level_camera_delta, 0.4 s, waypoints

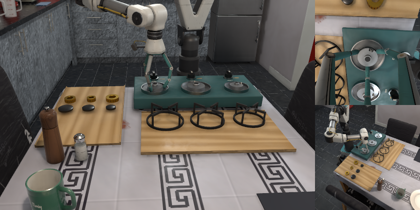R -9 472 1154, 0 100 0, 41 0 91, 63, tips 0 -37 199, 33 19 200, -33 20 200. Base. Camera 549, 0 44 90, 100 -1 0

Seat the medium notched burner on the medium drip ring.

R488475503500501500507t500495500i504502500m496502500 B500500500
